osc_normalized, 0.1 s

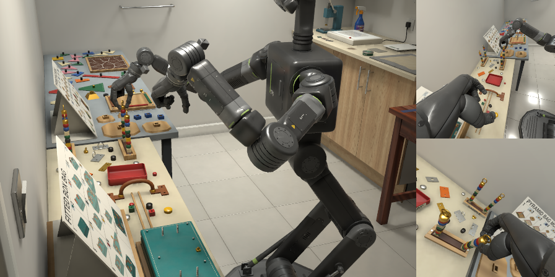R 607 -367 184, 0 0 -100, 99 15 0, 13, tips 15 32 124, 24 61 125, 6 60 125, -9 40 60, -21 39 55. L 430 202 375, -27 -28 -92, -76 65 2, 29, tips 15 -16 124, 15 -78 125, 6 -44 74, -10 -41 66, -22 -39 59. Base. Camera 525 1438 826, -14 -90 -41, -99 15 1

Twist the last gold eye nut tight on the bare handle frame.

[0.002, 0.001, -0.002, -0.006, -0.002, -0.294, 0.99, 0.000, 0.000, 0.000, 0.000, 0.000, 0.000, 0.000, 0.000, 0.000, 0.000, 0.000, 0.000, -0.002, 0.007, -0.002, 0.000, 0.000, 0.000, 0.000, 0.000, 0.000, 0.38, 0.000, 0.000, 0.000, 0.000, 0.000, 0.000, 0.000, 0.000, 0.000, 0.000, 0.000, 0.000, 0.000, 0.000, 0.000, 0.000, 0.000, 0.000]
